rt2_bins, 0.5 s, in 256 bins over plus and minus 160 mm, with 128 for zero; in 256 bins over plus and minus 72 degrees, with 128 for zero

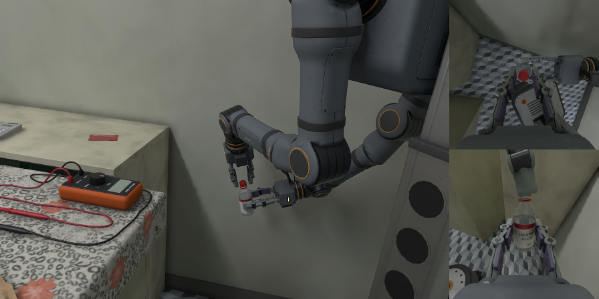R 431 82 570, 34 90 -26, 94 -33 9, 39. L 432 108 645, 25 -35 -90, -34 -91 26, 32. Camera -417 629 1102, 83 -44 -35, -44 -89 8

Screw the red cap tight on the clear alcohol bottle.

0 128 128 128 128 128 128 183 129 127 127 136 156 149 178
